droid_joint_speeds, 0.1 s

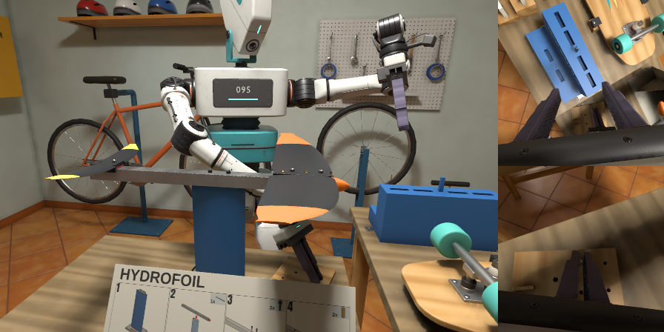R joints 70 -10 -122 65 -138 35 68, 483 180 50, 41 40 -82, 70 -72 0, 9. L joints 114 73 -83 108 -89 102 91, 457 392 481, 34 7 -94, 79 -56 25, 72. Torso joints 377. Base. Camera 1201 -92 588, -96 10 -27, 10 99 1

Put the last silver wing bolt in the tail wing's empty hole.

[0.45, 0.28, -0.03, 0.77, -0.09, 0.34, 0.14, 1.00, 0.01, -0.01, 0.01, -0.01, 0.01, 0.01, 0.00, 0.44, -0.005, 0.000, 0.000, 0.00]
